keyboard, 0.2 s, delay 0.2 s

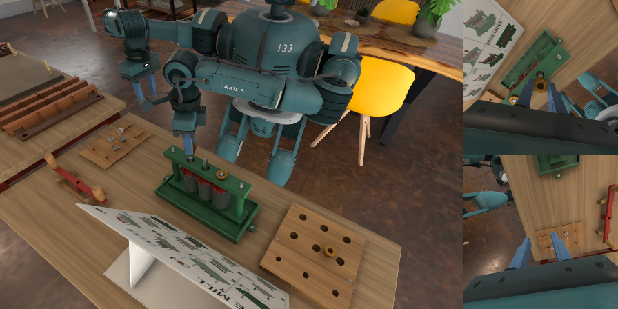R -245 448 682, 0 100 -1, -52 -1 -85, 41. L -88 455 472, 0 100 0, 2 0 100, 28. Base. Camera 1475, 3 72 70, 100 -5 0

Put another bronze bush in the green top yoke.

L> f1 x28
